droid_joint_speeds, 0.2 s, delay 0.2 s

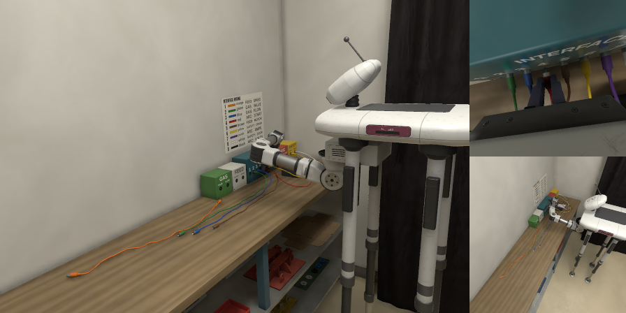R joints -13 103 91 90 102 84 -79, 798 -298 62, 42 0 -91, 1 -100 0, 14. Torso joints 558. Base. Camera -293 1315 668, 61 -75 -26, -78 -62 -7

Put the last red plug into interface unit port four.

[0.02, -0.01, 0.02, -0.08, 0.02, -0.03, 0.05, 1.00, 0.000, 0.000, 0.000, 0.00]
